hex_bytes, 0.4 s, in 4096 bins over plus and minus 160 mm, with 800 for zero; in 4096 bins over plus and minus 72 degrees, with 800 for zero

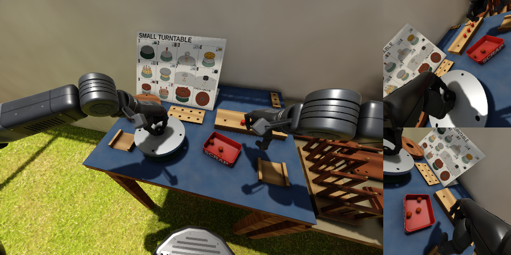R 187 362 270, 0 100 1, -20 -1 98, 29, tips 16 17 107, 16 77 107, 6 44 74, -10 40 66, -22 39 60. L -121 375 314, -1 100 -1, -64 -1 -76, 11, tips 16 -30 123, 15 -69 125, 7 -44 67, -10 -40 59, -21 -40 54. Base. Head 6 40. Camera 466, -1 76 65, 100 1 0

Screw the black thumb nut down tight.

803804801800800800B1C8008008008008008008008008008008008008008008007EB7FC7F97FB7FAC54FFF8008008008008008008017F27D47F57EC7E87FB7EC7D9800800800800800
